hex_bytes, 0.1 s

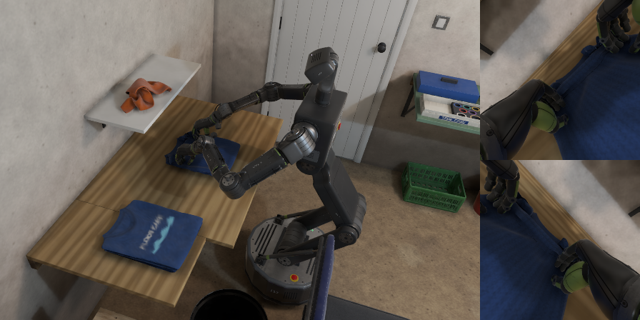R -124 1299 1674, -11 99 2, -99 -12 7, 16, tips 15 28 124, 21 60 125, 4 58 125, -13 54 121, -28 56 109. L -177 1298 1488, -11 99 6, 85 12 -51, 15, tips 15 -29 124, 21 -60 126, 4 -59 125, -13 -54 122, -28 -56 109. Base. Camera 1327, 5 65 76, 100 -7 0

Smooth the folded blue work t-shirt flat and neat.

8017FC8097DC805801D628008008008008008008008008008008008008008008007FD7FD80A8227F1802DB8800800800800810800800800800800800800800800800800800800
